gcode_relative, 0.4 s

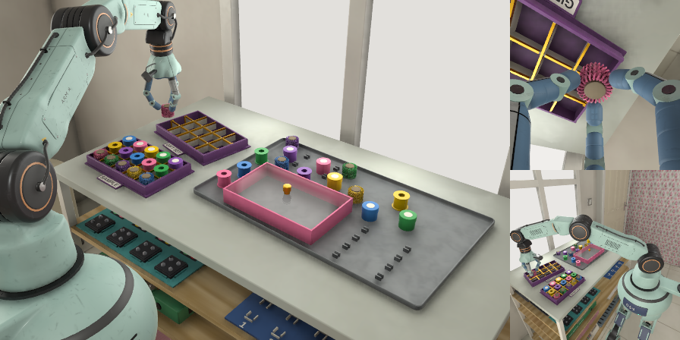R 297 -604 94, 0 0 -100, 99 -15 0, 33, tips 0 -25 146, 22 12 146, -21 11 146. Base. Camera -846 297 737, 57 -64 -52, -75 -66 -2

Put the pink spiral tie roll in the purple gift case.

G91 G1 X4.1 Y-0.7 Z-6.6 A0.0 B0.0 C0.0 S17.9
